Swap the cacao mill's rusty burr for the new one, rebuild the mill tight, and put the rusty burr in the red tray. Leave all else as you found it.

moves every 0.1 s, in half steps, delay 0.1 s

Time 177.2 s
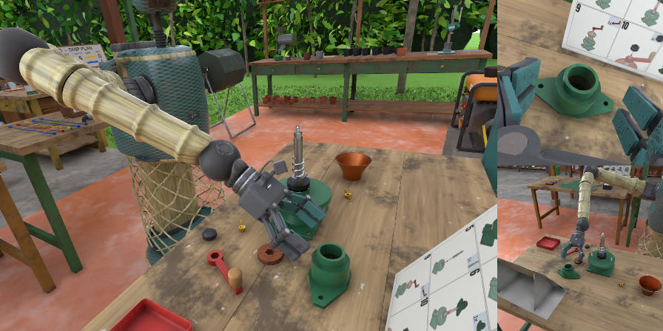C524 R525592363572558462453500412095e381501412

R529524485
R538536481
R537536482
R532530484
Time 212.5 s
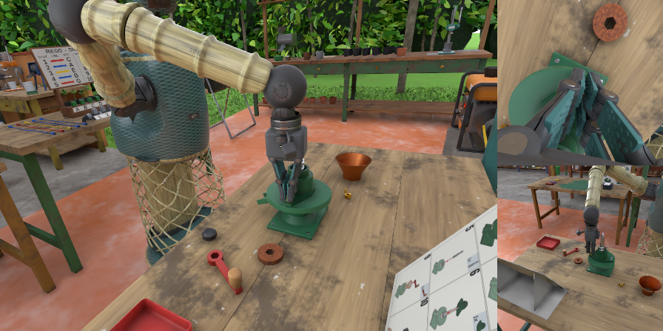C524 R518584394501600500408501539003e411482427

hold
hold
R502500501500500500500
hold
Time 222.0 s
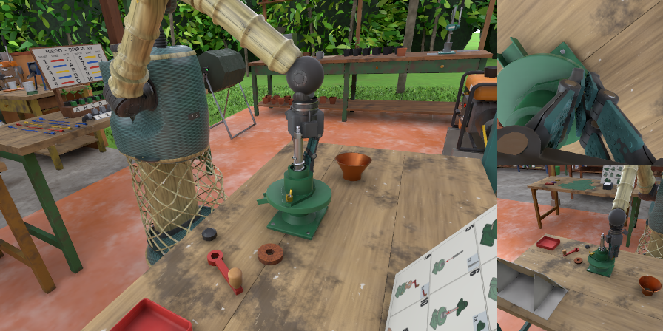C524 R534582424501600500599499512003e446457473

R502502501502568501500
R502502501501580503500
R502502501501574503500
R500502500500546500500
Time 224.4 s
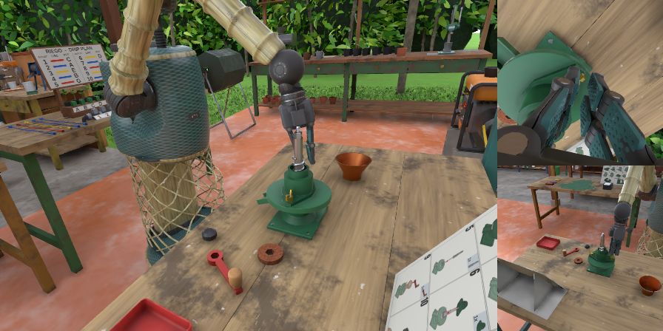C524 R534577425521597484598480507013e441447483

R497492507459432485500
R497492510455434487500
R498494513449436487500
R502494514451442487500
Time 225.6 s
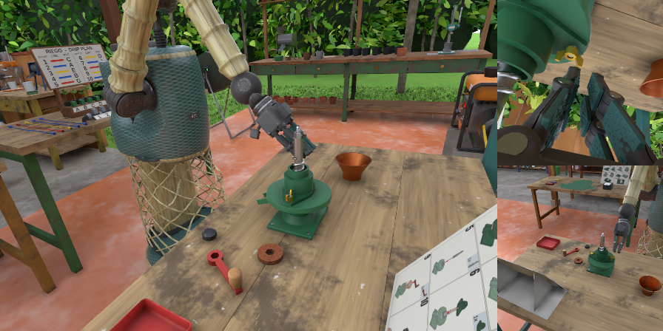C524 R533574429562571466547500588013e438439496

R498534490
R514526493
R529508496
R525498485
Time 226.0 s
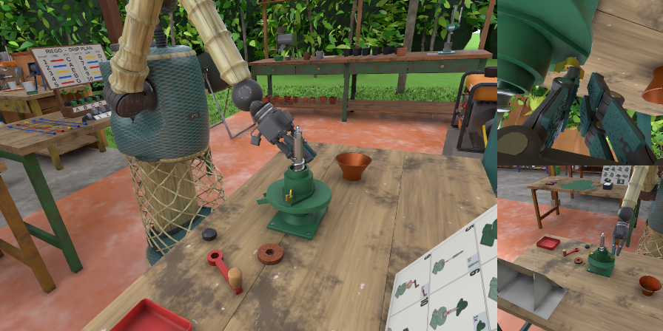C524 R534579428562571467547500588013e442442495

R513498468
R500502458
R492502461
R482500482
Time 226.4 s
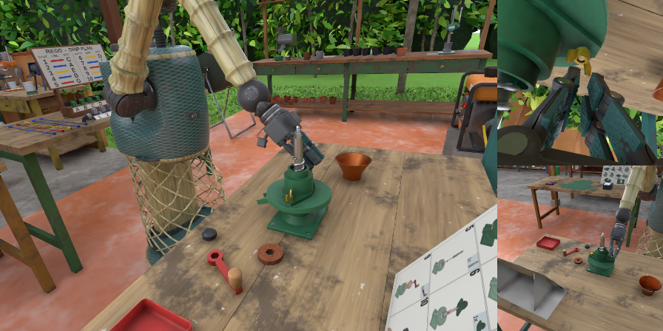C524 R538579422562571467547500588014e442444489

R474498508
R468500520
R474500525
R492502531
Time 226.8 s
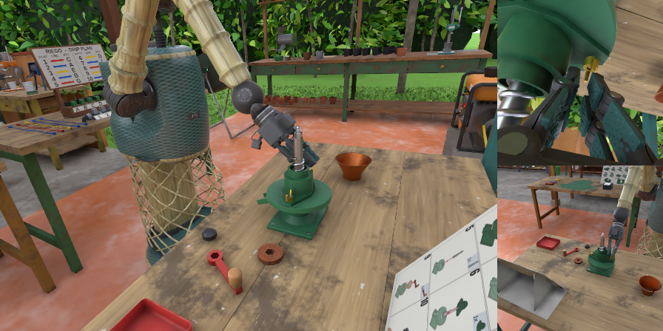C524 R533578422562571466548500588013e439443489

R510500534
R525500526
R533500509
R527500484
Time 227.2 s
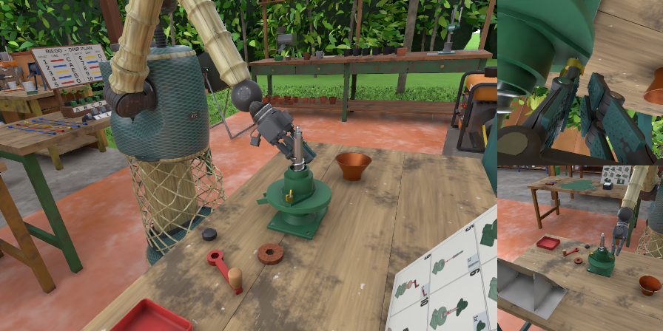C524 R534579428562571466548500588013e442442495

R516502466
R501502456
R491502458
R484500481
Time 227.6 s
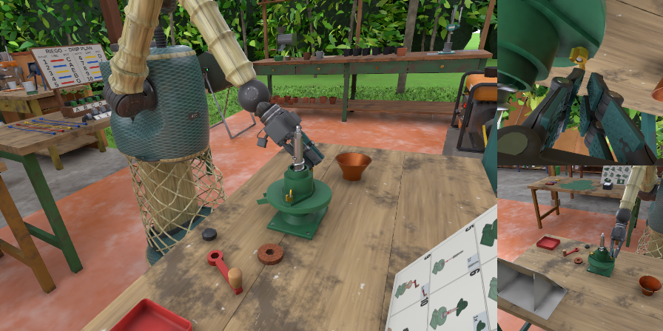C524 R538579422562571466548500588012e441444489

R477500507
R471500519e500488529
R475498524e501488534
R492502531
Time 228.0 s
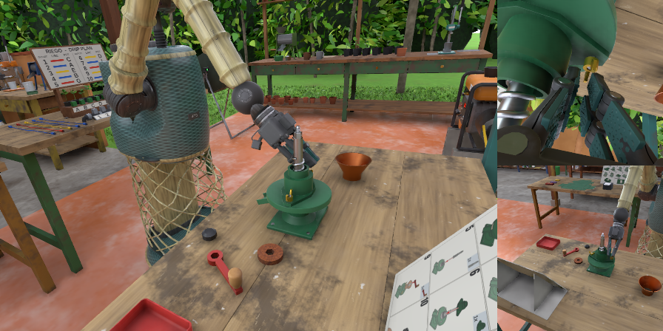C524 R533579422562571466548500588013e440443489

R508500535
R524500525
R533500509
R529502485
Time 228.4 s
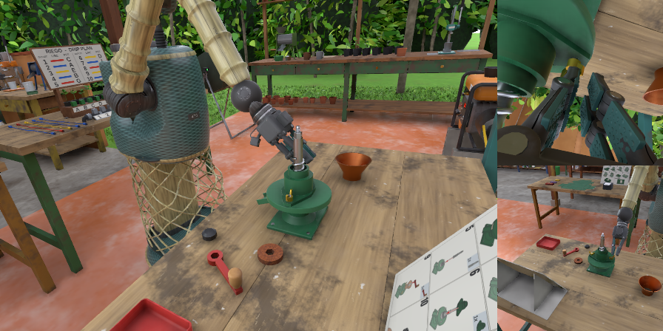C524 R534579428562571466548500588013e442443496

R516502466
R503502457
R491502458
R484500481
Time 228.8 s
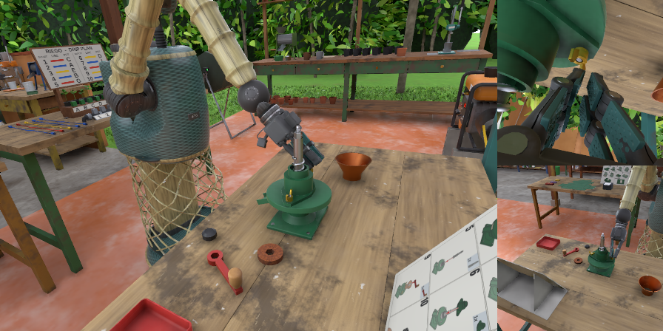C524 R537579421562571467547500588012e441445487

R478500505
R471500519
R475498524
R492500531
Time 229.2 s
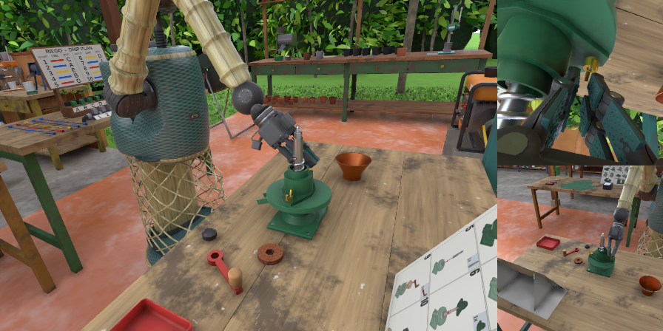C524 R533579422562571466548500588013e440443489

R510500534
R525500523
R533500509
R528502487
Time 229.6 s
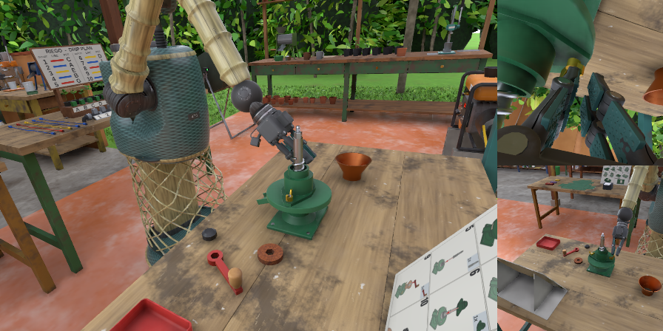C524 R534579427562571466548500588013e442443495

R516502466
R502502454
R492502456
R484502481
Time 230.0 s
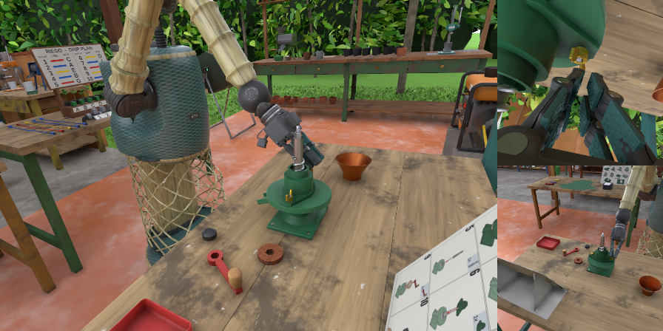C524 R538579422562571466548500588012e441445489

R480500506
R482500509
R494498504
hold
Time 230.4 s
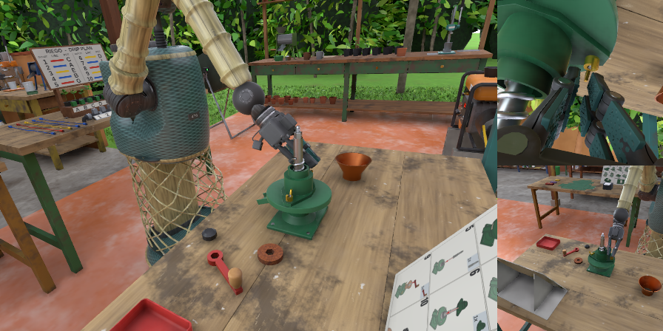C524 R534579421562571466547500588013e440444488

hold
R488500512
R479500521e503490526
R490500531
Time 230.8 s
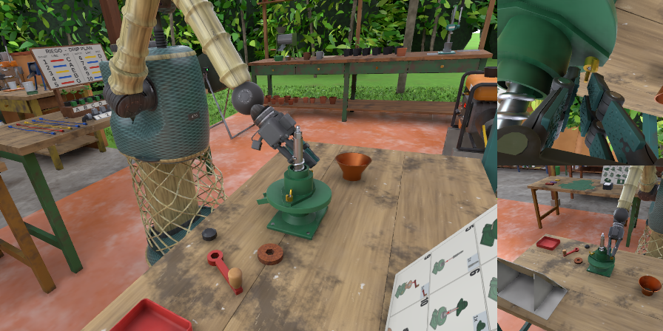C524 R533579422562571466548500588013e440444489

R510500536
R525500523
R534500507
R527500484
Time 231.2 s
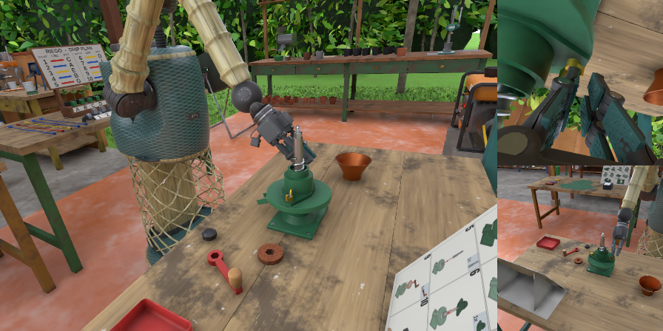C524 R534579428562571466548500588013e443443495

R516502468
R503502457
R492502456
R483502481
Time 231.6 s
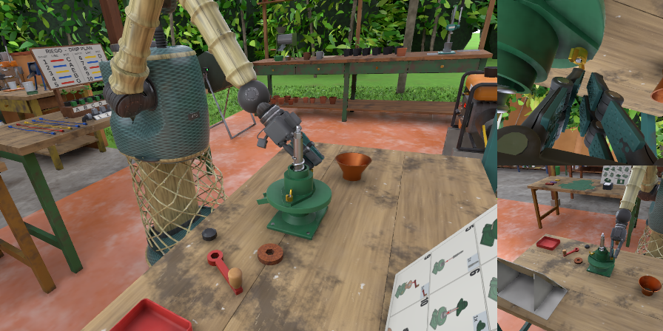C524 R538579422562571467548500588011e442445489

R477500507
R473498520
R477498525
R491502529
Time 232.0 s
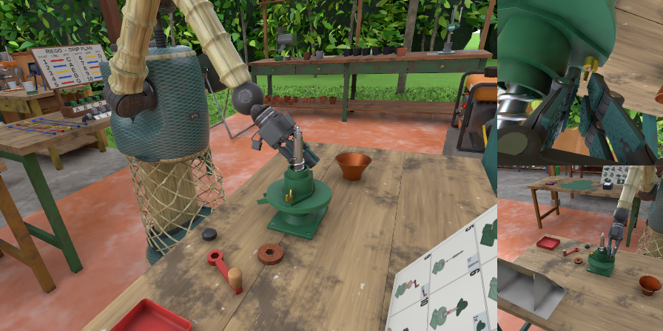C524 R533579422562571466547500588013e440443489

R509502533
R524500525
R533500509
R529502485
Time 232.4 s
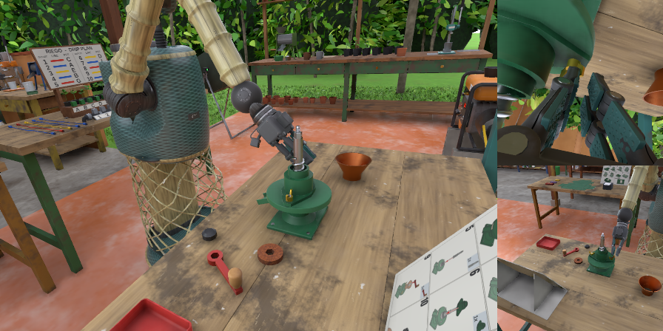C524 R534579428562571466548500588013e443443495

R516502466
R503502457
R491502458
R484500479
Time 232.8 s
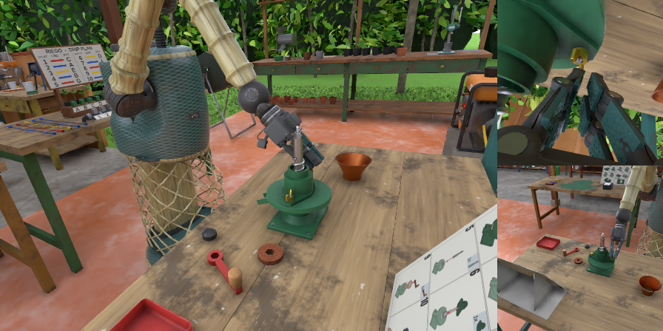C524 R538580422562571467548500588011e442445489

R478500505
R473500520
R475498524e504488533
R490502531
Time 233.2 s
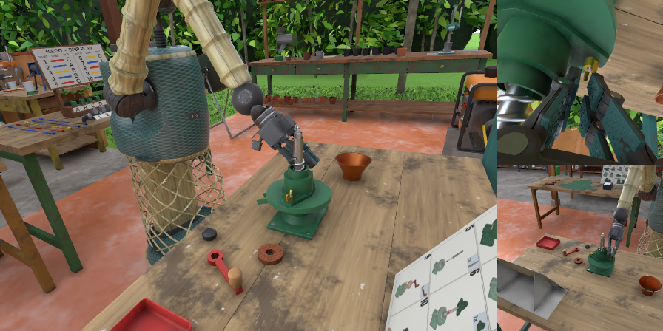C524 R533579422562571466548500588013e440444488

R510500534
R525500523
R533500509
R528500487
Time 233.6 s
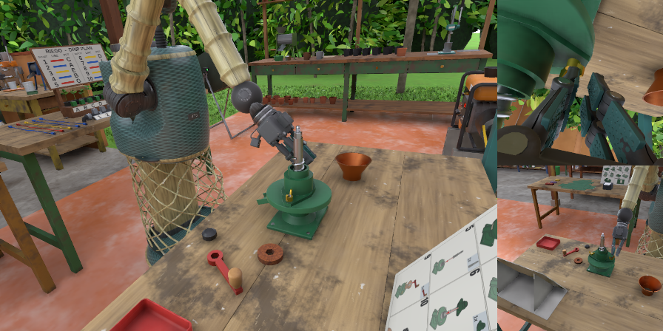C524 R535579428562571466548500588013e444443496

R518502467
R504502455
R491502458
R484502481
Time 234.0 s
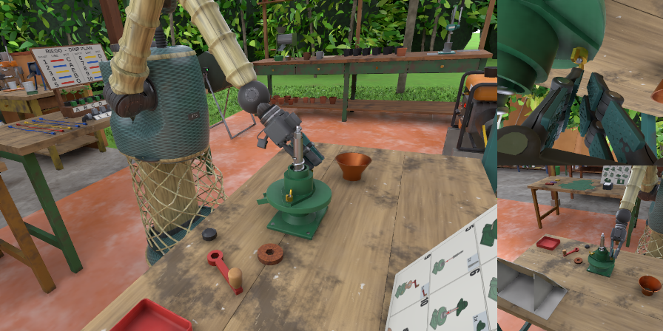C524 R538579422562571466548500588012e442445489

R479500508
R472498517
R475498524
R490502531
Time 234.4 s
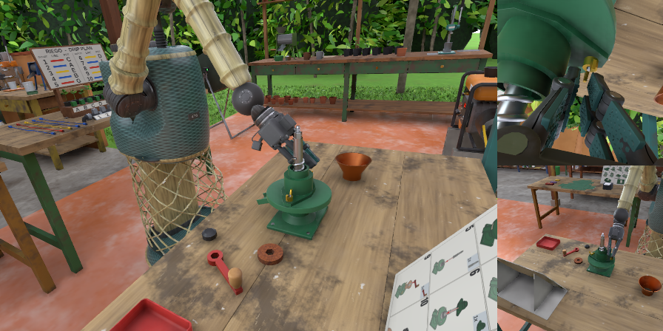C524 R533579422562571466548500588013e440444489

R510500534
R526500524
R533500509
R527500486
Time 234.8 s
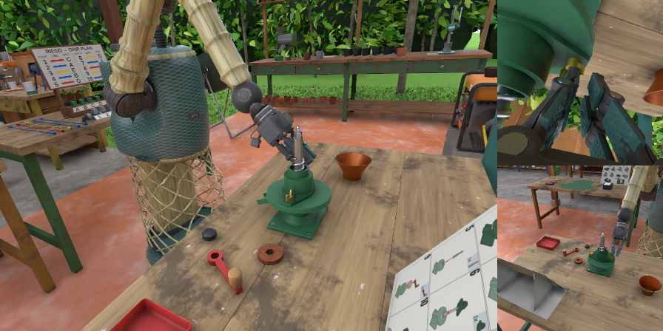C524 R534580427562571466548500588013e443443495

R516502466
R503502457
R493500459
R482498482
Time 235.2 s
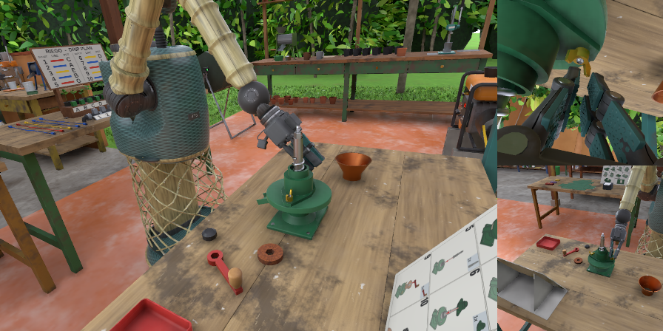C524 R538580422562571467548500588014e442445489

R474498503
R480498508
R492498503
R500502500
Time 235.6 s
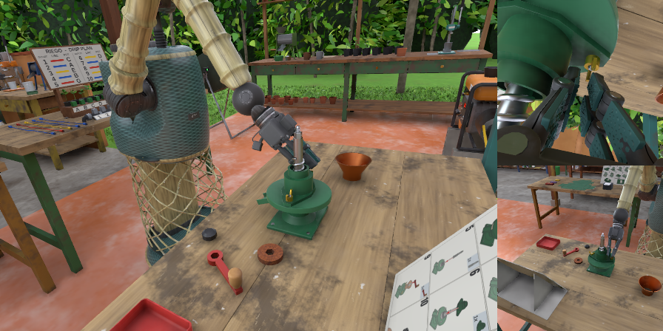C524 R534579421562571466547500588013e440444487

hold
hold
hold
R503484504
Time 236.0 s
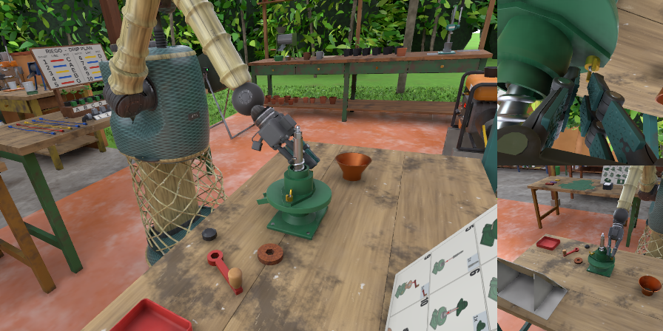C524 R534580421562571466548500588013e440444487

R503470508503500504500
R502472510510500516500
R499482506515500529500
R498488504518500537500e436516407
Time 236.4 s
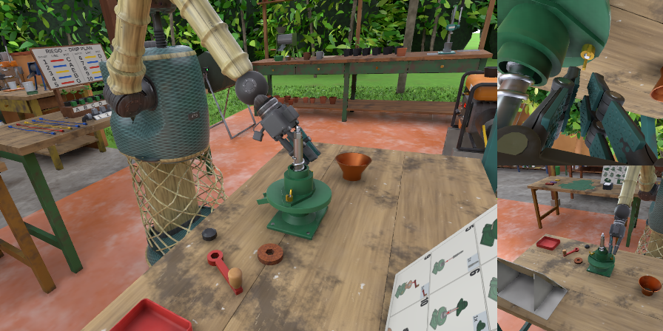C524 R535575422556577470548500588013e433442483

R496494505523500544500e464528418
R493498505529500550500e506536450
R495502506530500552523e544538481
R495504506528498549500e558542490
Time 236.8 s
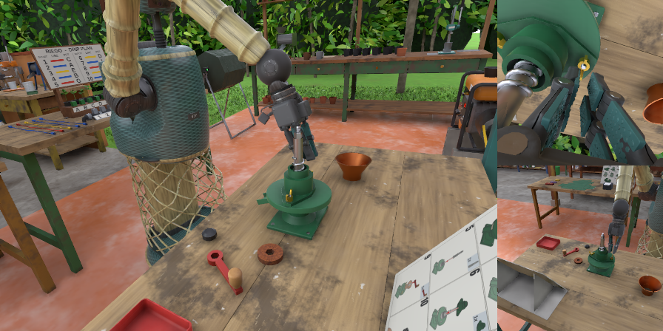C524 R533574423526595486548500588013e427447468

R495504502524498543500
R494504499516500527500
hold
R499500502501500503500
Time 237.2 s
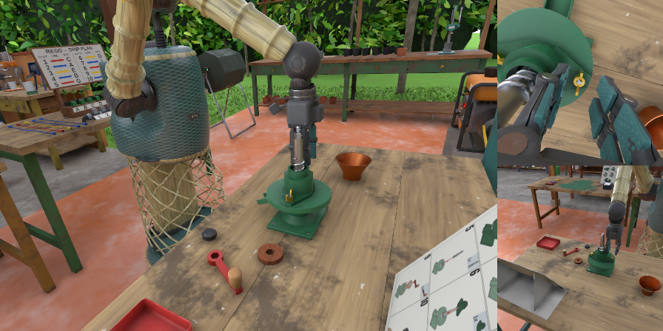C524 R532575423501600500548499588036e436455466

hold
R500500500500500500478
hold
hold
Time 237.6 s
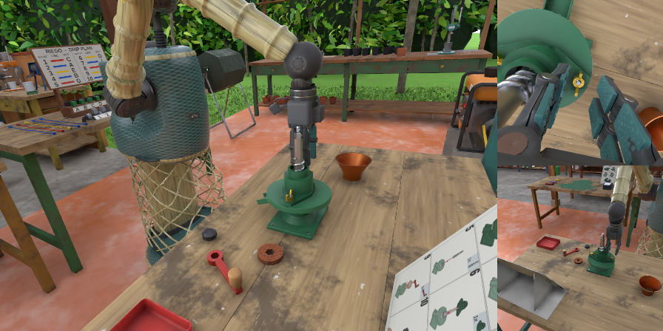C524 R532575423501600500548500588036e437455466

hold
hold
hold
hold
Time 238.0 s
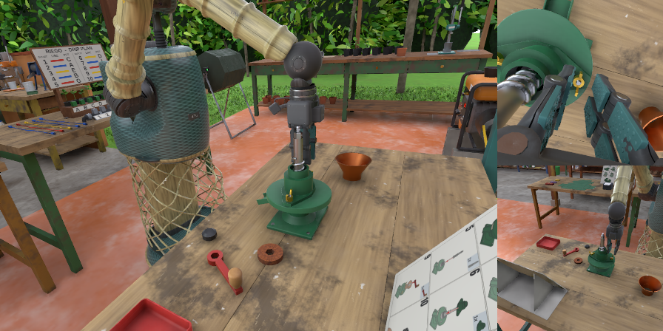C524 R532575423501600500548500588014e437455466

hold
R500502500
R500516500499494502500
R501532498499488502500
R501540498500490500500
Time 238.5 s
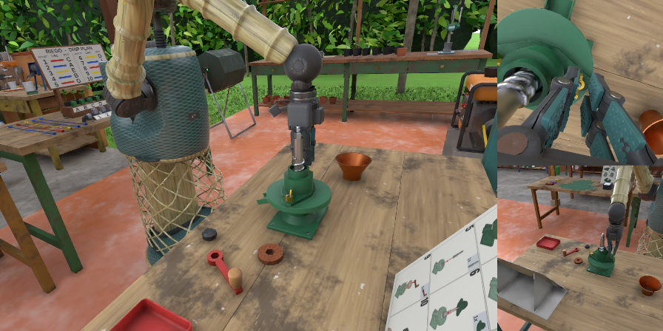C524 R532577423500600500545500589014e438456465

R501538498
R500524500500498500500
hold
hold
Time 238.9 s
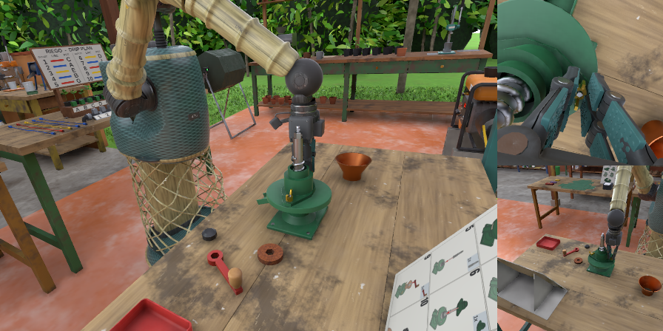C524 R532584423500600500541500591014e440459463

R499500502500500500486
hold
R500500500
hold
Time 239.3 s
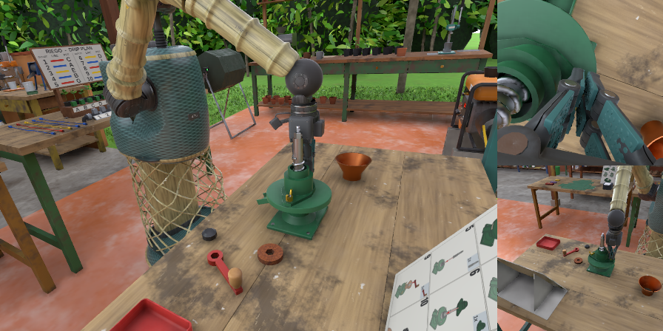C524 R532584423500600500541500591003e440459463

hold
hold
R502500501500546500500
R503500504500592500500
R505500504499606502500
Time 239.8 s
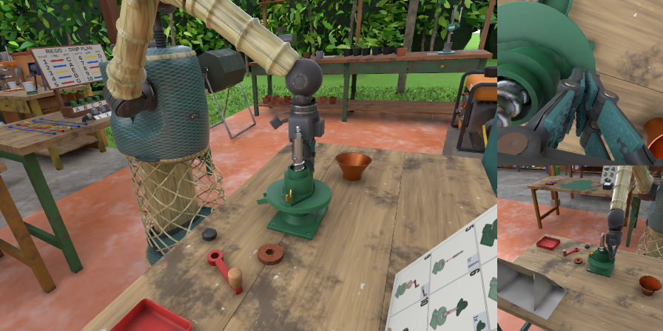C524 R532584424500600501561499579003e444458469

R505500503499608502500
R506502501500608500500e545498559
R504502500500608500500
R505502498500606500500
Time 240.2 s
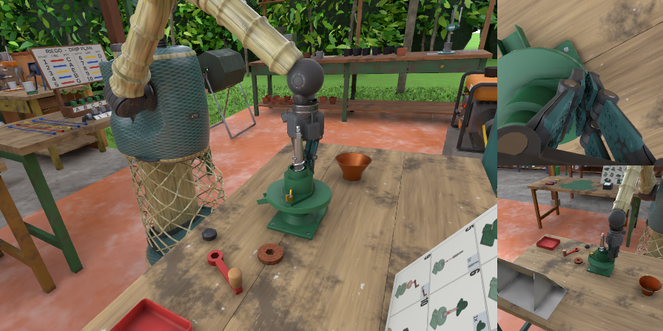C524 R534584424500600500598500519003e451457479

R504502497500600500500
R504502497499564502500
hold
hold
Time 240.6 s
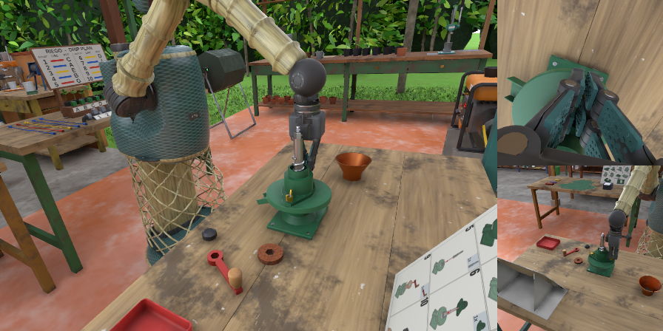C524 R535584424500600501589500455003e460459490

hold
R500500500500500500500
hold
hold
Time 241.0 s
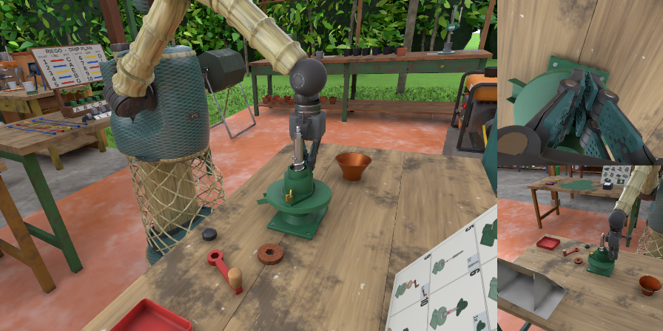C524 R535584424500600501589500454003e460459490

hold
R500500500500502500510
R500500500500502500507
hold
R500500500500500500500
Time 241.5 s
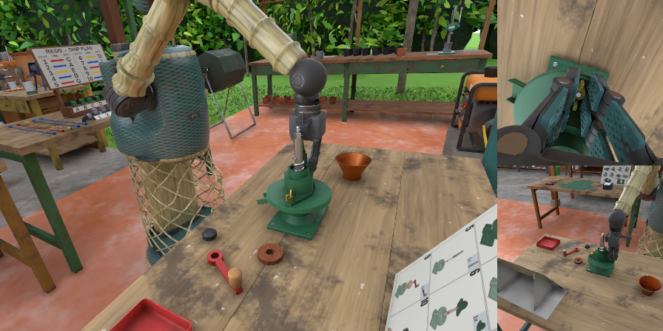C524 R535584424500600501589500454013e460459490

hold
hold
R501484503498502499500
R505470504497498496523
R516462517495482491500
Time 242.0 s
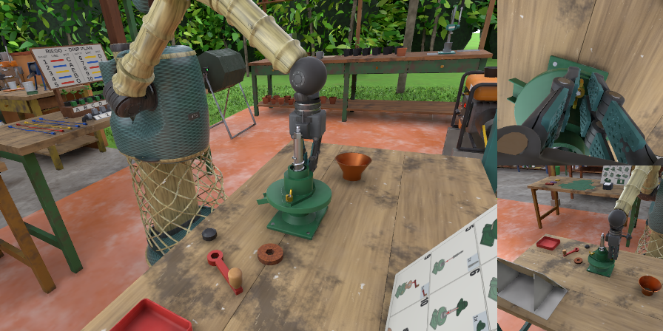C524 R535582424501600500589500454013e459458491

R530466530493464486500
R549482546493444477500
R565500560496430467500
R572520568500420462500
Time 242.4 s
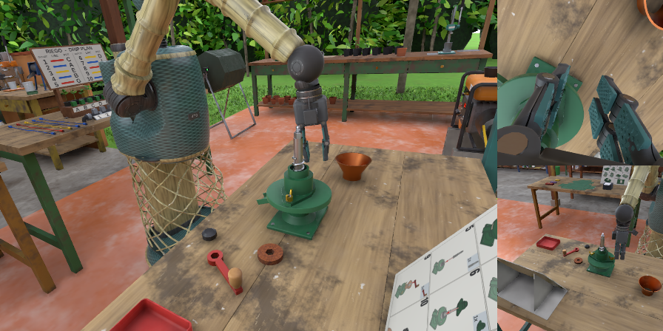C524 R544576432515599498598485485036e453453491

R573536570505416462500
R567544563510424465500
R555540553512438470500
R538528536510454478500
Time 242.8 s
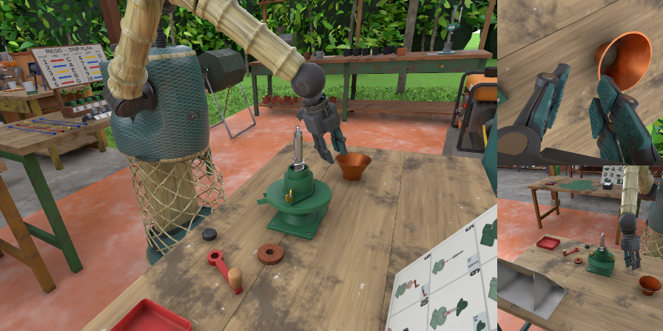C524 R559584446536592517583460539036e444459467

R525518526509470486500
R514510513506486492500
hold
hold
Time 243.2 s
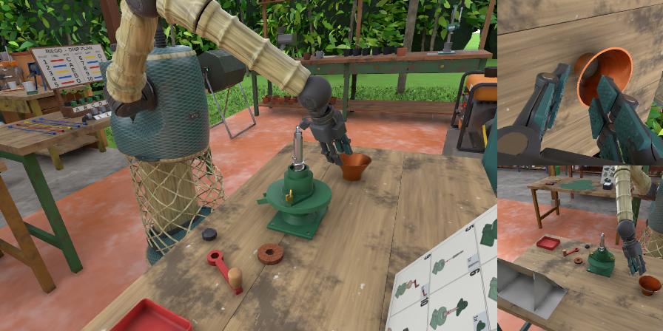C524 R563588451539587529571451551036e442471453

R499500502500500500500
R501502503
R506512505
R511522510
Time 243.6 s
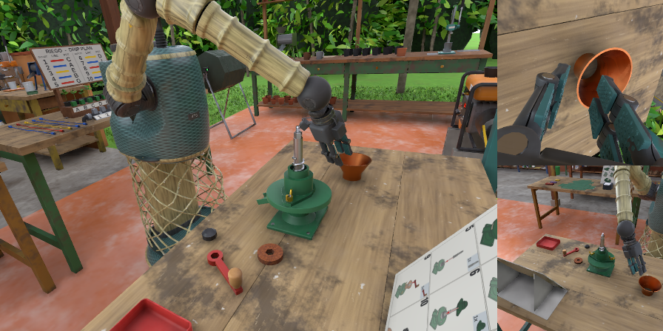C524 R564588451540587529570451551036e442471452

R516534512
R518538513
R515532511
R510522507
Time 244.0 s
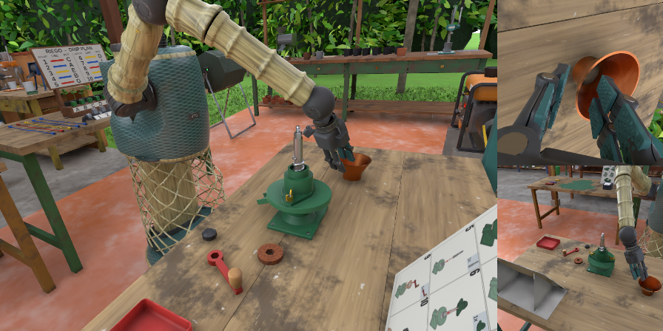C524 R567596454539587529570451551036e446475452

R505514504
hold
hold
R499498502500498500464
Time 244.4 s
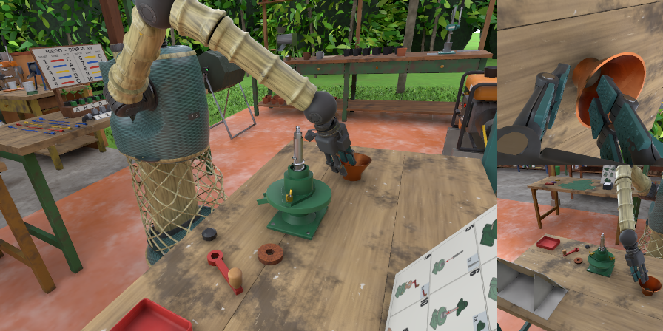C524 R568598454539587529570451551036e449477452

hold
R500500500500500500500
hold
hold
